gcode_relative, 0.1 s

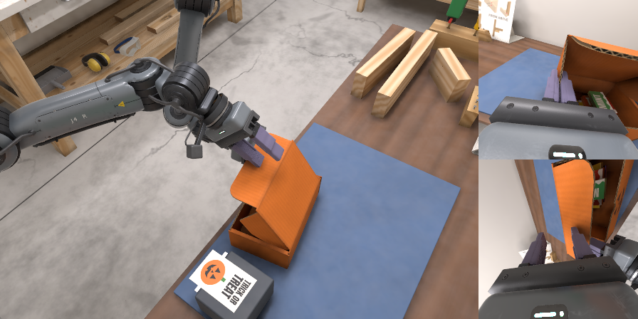R 322 79 1034, 61 37 -70, -65 -28 -71, 50. L 296 167 926, 91 40 -14, 40 -92 1, 6. Base. Camera 652 -239 1596, -50 38 -78, 65 75 -5

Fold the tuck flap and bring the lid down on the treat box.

T1 G91 G1 X1.1 Y0.8 Z-6.0 A0.0 B0.0 C0.0 S50.5
T2 G91 G1 X0.4 Y-0.3 Z0.1 A0.0 B0.0 C0.0 S18.3
